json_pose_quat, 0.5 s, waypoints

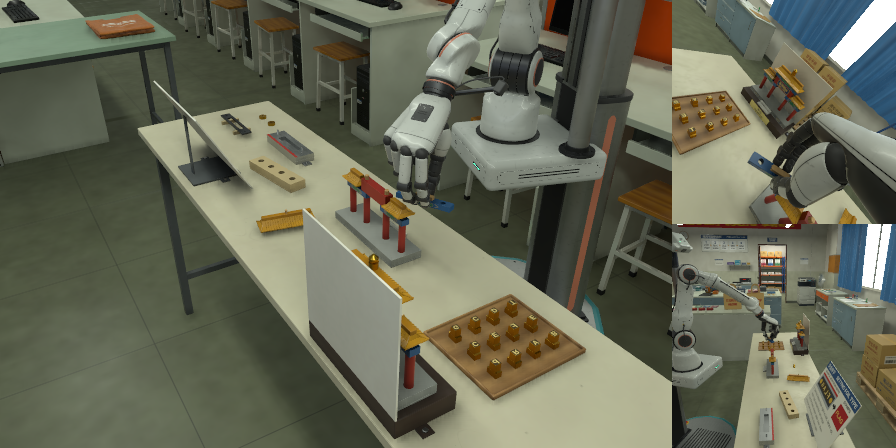R 433 426 180, -1 1 -100, 73 68 0, 15, tips 21 46 177, 34 82 178, 9 83 178, -15 60 79, -31 59 72. Base. Camera 789 1483 781, -14 -84 -52, -98 18 -2
{"arm": {"position": [0.433, 0.426, 0.180], "rotation": [0.009, -0.401, -0.916, -0.003], "gripper": 0.015, "thumb": [0.021, 0.046, 0.177], "index": [0.034, 0.082, 0.178], "middle": [0.009, 0.083, 0.178], "ring": [-0.015, 0.060, 0.079], "little": [-0.031, 0.059, 0.072]}, "base": [0.000, 0.000, 0.000]}

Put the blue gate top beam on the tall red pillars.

{"arm": {"position": [0.485, 0.320, 0.193], "rotation": [0.007, -0.548, -0.836, 0.004], "gripper": 0.000, "thumb": [0.022, 0.062, 0.172], "index": [0.032, 0.076, 0.176], "middle": [0.009, 0.076, 0.175], "ring": [-0.014, 0.060, 0.079]}}
